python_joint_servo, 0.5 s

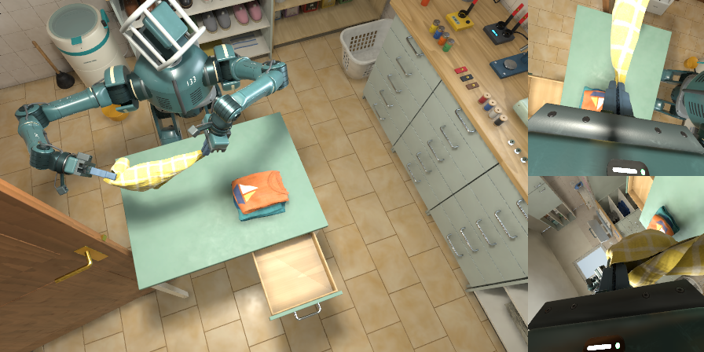R joints 120 74 -94 98 -31 53 63, 483 -239 1209, 42 87 -27, -39 -9 -92, 3. L joints 127 26 -91 69 -47 93 -33, 473 61 1217, 4 -44 -90, -100 -7 -1, 2. Torso joints 317. Base. Camera 1015 108 2184, -39 10 -92, 26 97 0
right.servo_j([2.093, 1.296, -1.642, 1.714, -0.535, 0.933, 1.106])
right.gripper.move(0.003)
left.servo_j([2.218, 0.448, -1.581, 1.209, -0.828, 1.630, -0.570])
left.gripper.move(0.002)
torso.move(0.317)
base.move(0.000, 0.000, 0.000)

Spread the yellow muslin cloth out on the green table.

right.servo_j([2.002, 1.258, -1.634, 1.661, -0.535, 1.007, 0.864])
right.gripper.move(0.000)
left.servo_j([2.146, 0.501, -1.592, 1.308, -0.865, 1.539, -0.574])
left.gripper.move(0.005)
